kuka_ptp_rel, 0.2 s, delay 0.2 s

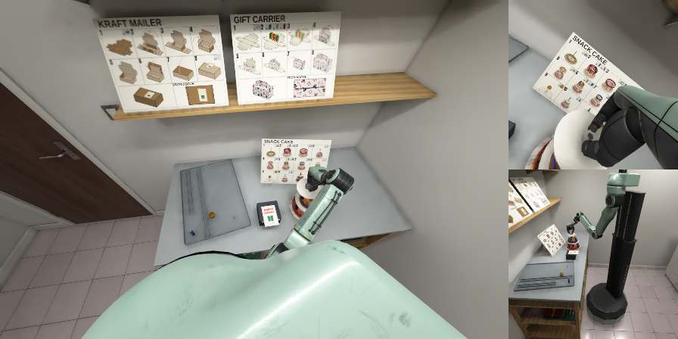R joints 85 22 96 24 -88 -35, 232 -573 1037, 1 0 -100, 73 -69 1, 6, tips 20 37 148, 21 71 150, 8 54 76, -13 52 68. Torso joints 788. Base. Head -43 52. Camera 85 -52 1761, 45 -42 -79, -68 -73 0

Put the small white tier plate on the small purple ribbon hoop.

PTP_REL {A1 0.45, A2 0.13, A3 -0.64, A4 0.23, A5 0.30, A6 -0.59}
GRIP(0.0)
